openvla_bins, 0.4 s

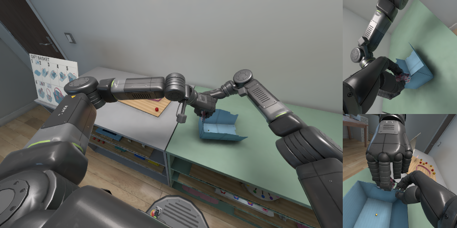R 156 -9 579, -24 82 52, -94 -33 8, 0, tips 14 41 124, 24 55 125, 5 55 124, -10 43 56, -22 42 51. L 149 4 524, 18 42 89, -98 4 18, 7, tips 15 -34 124, 24 -56 126, 6 -57 125, -10 -43 56, -22 -42 51. Base. Head 22 44. Camera 510, -2 -69 -73

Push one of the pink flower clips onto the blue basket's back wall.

128 128 128 128 128 128 0 128 128 128 128 128 128 128 128 128 128 128 128 128 128 128 129 139 139 128 128 128 0 128 128 128 128 128 128 128 128 128 128 128 128 128 128 128 128 128 128 128 128
